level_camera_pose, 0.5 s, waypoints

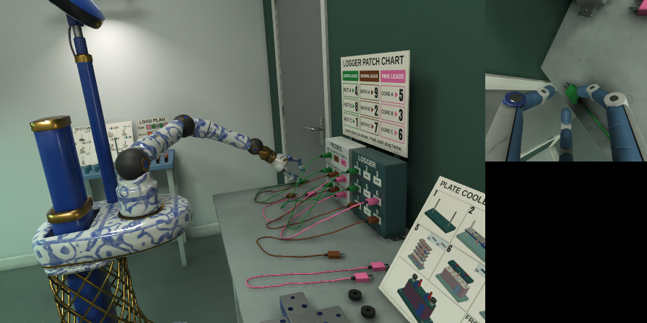R 209 505 1533, 75 65 12, -64 76 -11, 40, tips 0 -28 147, 24 14 147, -25 14 147. Base. Camera 547, -3 26 97, 99 10 0
R552626633575565512436576489040t500500500i500500500m500500500 B500500500

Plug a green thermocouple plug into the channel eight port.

R555632634576564512437577489040t500500499m499500500
